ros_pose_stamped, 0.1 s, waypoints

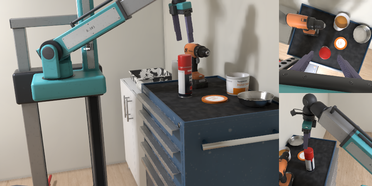R 267 583 273, -3 15 -99, 99 17 0, 95. Camera 1833 8 470, -94 21 -26, 23 97 -5
pose: {position: {x: 0.2672, y: 0.5827, z: 0.2730}, orientation: {x: -0.642, y: -0.763, z: -0.048, w: 0.057}}
gripper: {position: 0.0953}

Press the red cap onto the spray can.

finished: true
